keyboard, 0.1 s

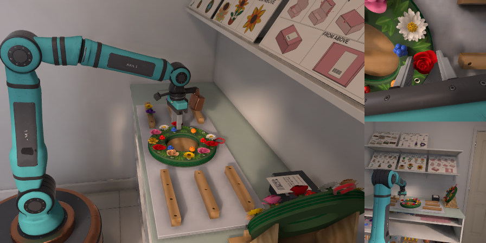R 0 603 1136, 0 100 0, -42 0 91, 43. Base. Camera 1499, 2 46 89, 100 -4 0

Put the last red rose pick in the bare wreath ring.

> f1 z10
